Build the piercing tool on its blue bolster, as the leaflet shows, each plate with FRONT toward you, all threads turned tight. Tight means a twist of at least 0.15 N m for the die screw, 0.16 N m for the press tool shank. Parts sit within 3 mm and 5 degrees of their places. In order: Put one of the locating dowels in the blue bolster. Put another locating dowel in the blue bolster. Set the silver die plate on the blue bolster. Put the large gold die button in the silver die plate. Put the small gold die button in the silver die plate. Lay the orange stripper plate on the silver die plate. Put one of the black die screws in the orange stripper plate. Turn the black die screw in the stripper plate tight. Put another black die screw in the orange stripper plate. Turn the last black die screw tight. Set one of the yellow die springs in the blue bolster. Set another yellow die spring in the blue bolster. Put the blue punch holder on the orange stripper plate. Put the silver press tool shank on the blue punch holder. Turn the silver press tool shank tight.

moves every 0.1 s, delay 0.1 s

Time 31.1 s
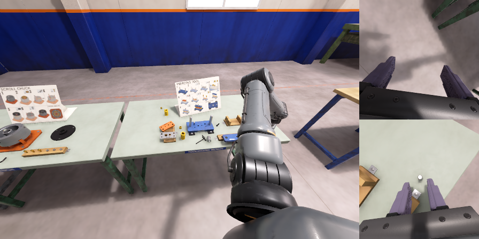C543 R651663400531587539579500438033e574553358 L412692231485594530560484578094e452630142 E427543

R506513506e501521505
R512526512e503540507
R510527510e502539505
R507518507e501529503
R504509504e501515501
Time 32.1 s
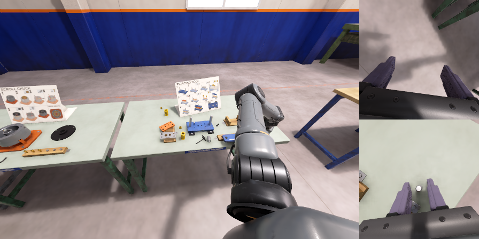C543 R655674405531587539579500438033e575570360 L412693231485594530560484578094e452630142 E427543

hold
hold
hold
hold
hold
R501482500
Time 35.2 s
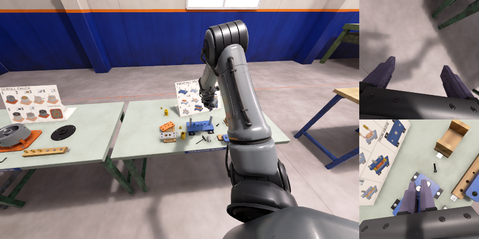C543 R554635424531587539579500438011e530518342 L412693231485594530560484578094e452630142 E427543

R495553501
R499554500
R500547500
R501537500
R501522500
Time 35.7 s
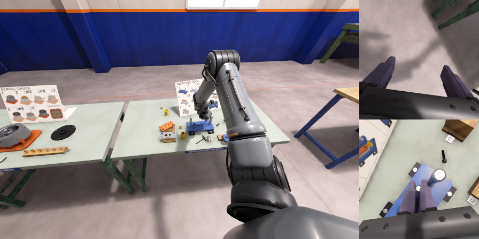C543 R552662424531587539579500438011e535536355 L412692231485594530560484578094e452630142 E427543

R500509500
Re496501500
R500500500
hold
hold
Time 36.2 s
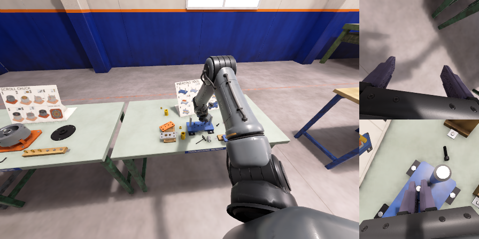C543 R552666424531587539579500438011e535541357 L412693231485594530560484578094e452630142 E427543

R500502500
R499505500
R500506500
R500505500
R500503500
hold
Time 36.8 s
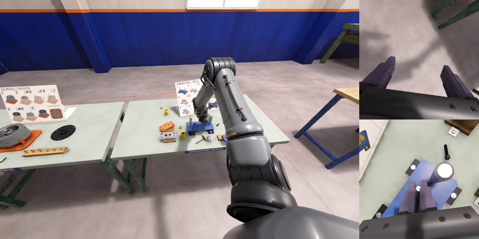C543 R552668424531587539579500438011e535543358 L412693231485594530560484578094e452630142 E427543

hold
R500505500
R500509500
R500506500501500500500
R500503499
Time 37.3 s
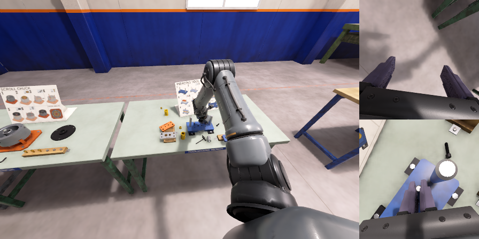C543 R552670424531587539579500438011e535544359 L412693231485594530560484578094e452630142 E427543

hold
hold
R500503500499500500510
hold
hold
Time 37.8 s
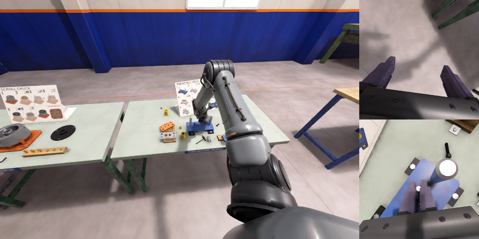C543 R552670424532586540579500438011e535545359 L412693231485594530560484578094e452630142 E427543

hold
hold
hold
R499491500
R498477499500500501500
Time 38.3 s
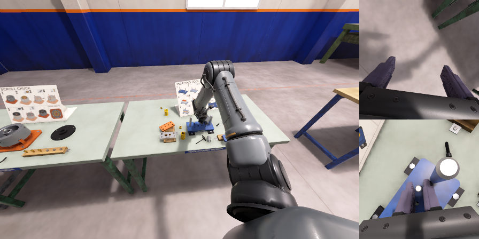C543 R552671424531586539579500438021e535545359 L412693231485594530560484578094e452630142 E427543

R494464497500503503500e498469486
R486456494498507506500
R476456490497510508540
R467461486496512510540
R460473483496513510540e512481489
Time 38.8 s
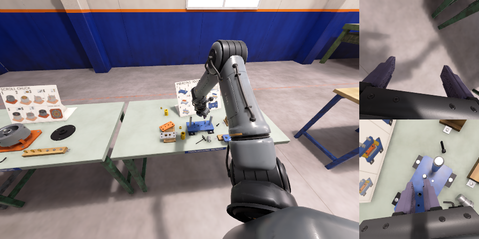C543 R544649420526590534571506430021e536529351 L412692231485594530560484578094e452630142 E427543

R453487480496513509540e508493497
R449497478495513508540
R447500478495512508540
R448501479496512508533
R449501479496512507500
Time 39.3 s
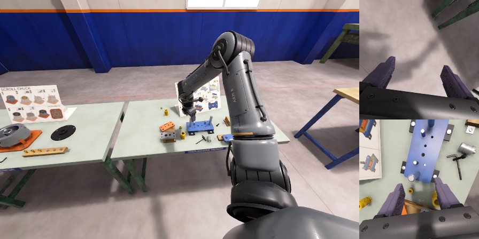C543 R517644409517596521551510414069e539525349 L412693231485594530560484578094e452630142 E427543

R448502478495512507500e486507502
R448502478495512507500e485508502
R451510479494513507500e486514506
R456523481494513507500e486523511
R464534485494513507500e487529513
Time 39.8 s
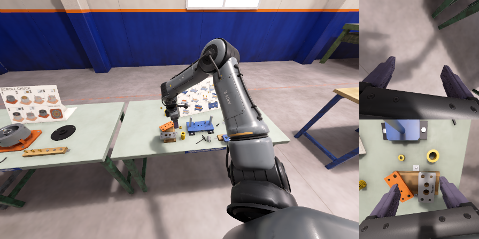C543 R489648397508599509527506404080e531530351 L412692231485594530560484578094e452630142 E427543

R472541488494512507500
R482535492495509505500
R492519496
R497505499500501501500
hold
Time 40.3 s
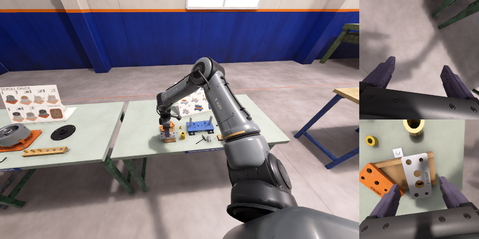C543 R478663392501600500511500401080e525544356 L412693231485594530560484578094e452630142 E427543

R500500500
hold
hold
R500516501
R501531502
R502531501
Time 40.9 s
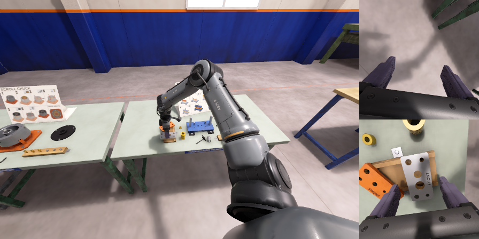C543 R478668392501600500511500401080e524545357 L412693231485594530560484578094e452630142 E427543

R500521500
R499510500
hold
R500500501
R501500500500500500460
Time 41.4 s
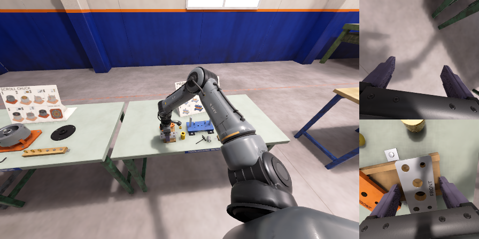C543 R478676392501600500511500401080e521552358 L412693231485594530560484578094e452630142 E427543

R501500500500500500460
R500500500500500500460
R500500500500500500460
R500500500500500500460
R500500500500500500490
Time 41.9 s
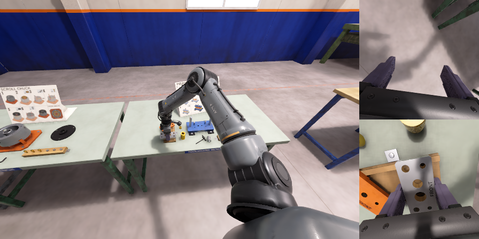C543 R478676392501600500511500401058e522552358 L412693231485594530560484578094e452630142 E427543

R500500500500500500490
R500500500500500500490
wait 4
R499482501
R499462501
R498448501500500501500e515465492
R499442501
R500440502
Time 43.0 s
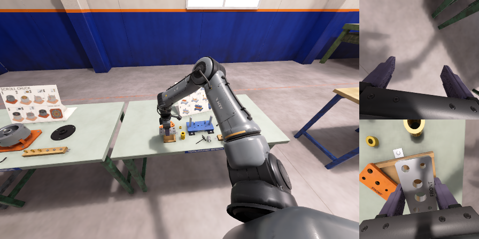C543 R478660392500600500511500401058e526543356 L412692231485594530560484578094e452630142 E427543

R504444503
R518455508
R534469515
R545483519
R549493521e528495499
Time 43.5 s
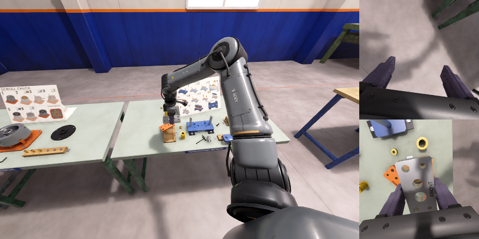C543 R492637398500600500511500401058e541529352 L412693231485594530560484578094e452630142 E427543

R550498521e525496498
R550497521501499500500e524497498
R550497521e522498498
R551498522e519499498
R551498522500500500500
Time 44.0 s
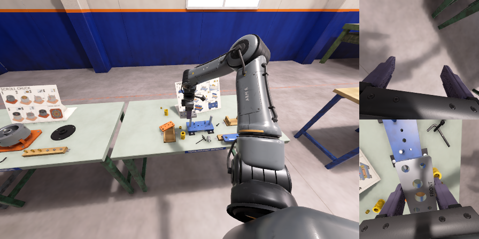C543 R517637408500600500512500401058e553528351 L412693231485594530560484578094e452630142 E427543

R549499521
R543511518
R535526515
R520541508
R506548503
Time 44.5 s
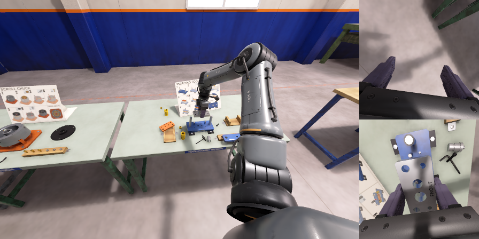C543 R540646418500600500512500401058e561533353 L412693231485594530560484578094e452630142 E427543

R499544500
R498533500
R499518501
R500505502
R499499502
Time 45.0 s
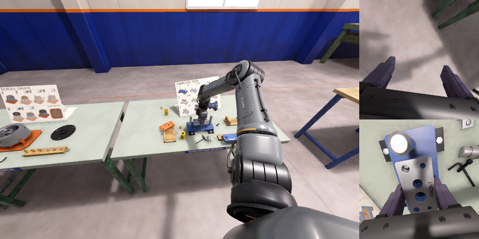C543 R541665418500600500512500401058e562547360 L412693231485594530560484578094e452630142 E427543

hold
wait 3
R500497501
R500496502
hold
hold
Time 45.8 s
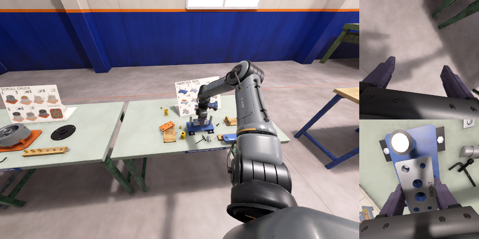C543 R541665419500600500512500401058e561548360 L412693231485594530560484578094e452630142 E427543

hold
R500501501e495501502
R500504501500500499500
R500504500
R500503501
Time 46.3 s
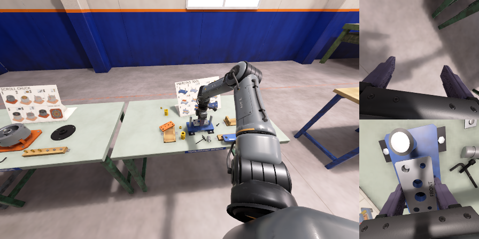C543 R541666419501600500512500401058e560548360 L412693231485594530560484578094e452630142 E427543

hold
hold
hold
R500507500
R500515501
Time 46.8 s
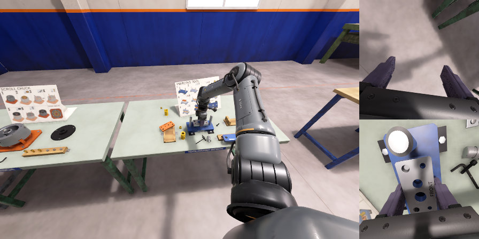C543 R541668419501600500512500401058e560549360 L412693231485594530560484578094e452630142 E427543

R500514500
R500508501
hold
hold
hold
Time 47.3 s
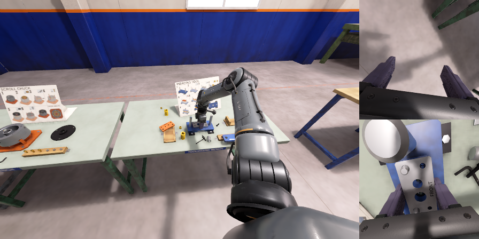C543 R541674419501600500512500401058e560554362 L412693231485594530560484578094e452630142 E427543

R501502501500500500510
R500502501500500500509
hold
hold
hold
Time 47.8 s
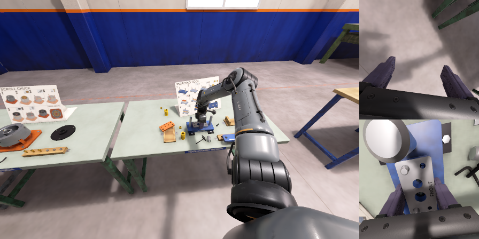C543 R541674419501600500512500401059e560555362 L412693231485594530560484578094e452630142 E427543

R501502499
R501499499
R501487499
R500470499
R499456501
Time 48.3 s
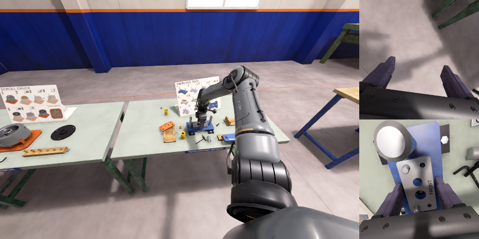C543 R541670419501600500512500401067e560553361 L412693231485594530560484578094e452630142 E427543

R499450501500499500500
R496451499501495500500
R493457498502491499500e493467485
R489471499502487499500
R485484499503483499500
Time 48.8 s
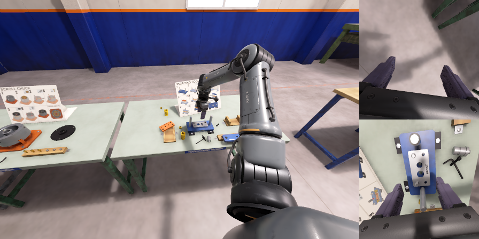C543 R538644419501600503522503402067e560534354 L412693231485594530560484578094e452630142 E427543

R484492499504482499500
R484496499504482499500
R485499498503482499500
R484499499503482499500
R484500499504482498500
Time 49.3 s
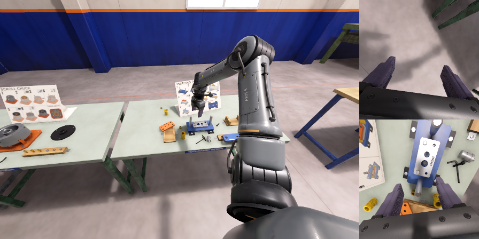C543 R530641418501599510554508416067e555528351 L412692231485594530560484578094e452630142 E427543

R484500499504482498500
R484500499504482498500
R484500499504482498477
R484499498504482498500e486494497
R484499499504483497500
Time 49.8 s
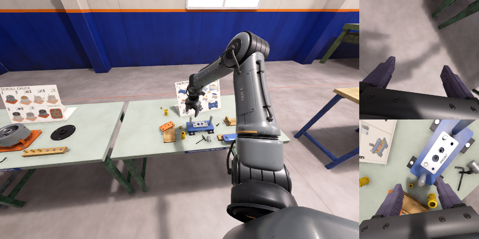C543 R521641417500598518580511441067e549525350 L412692231485594530560484578094e452630142 E427543

R484500499504483497500
R484500498504482497500
R485500499504482496500
R484500499504483496500e491499498
R484501499504483496500e497501500
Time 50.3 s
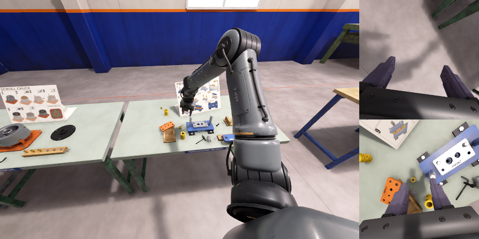C543 R512641416499597526596508472044e541523348 L412693231485594530560484578094e452630142 E427543

R485502498504482496500e500503502
R484506499504482496500e500505504
R484512499504483496500
R487525499504486497500
R490538499503490498500
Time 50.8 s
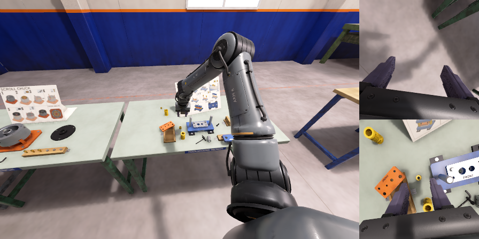C543 R503645416497595532600502505044e539525349 L412693231485594530560484578094e452630142 E427543

R495546499502495499500
R499545500
R501530500
R500512500e496508503
hold
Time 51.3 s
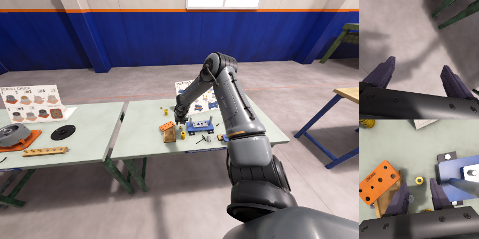C543 R501666415496594534599500512044e534540357 L412693231485594530560484578094e452630142 E427543

hold
hold
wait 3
R500501499
hold
hold
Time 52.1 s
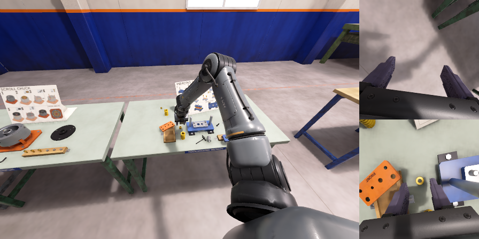C543 R501666415496594534599500512044e533540356 L412692231485594530560484578094e452630142 E427543

hold
R500515505
R499529510
R500529510
R499519507
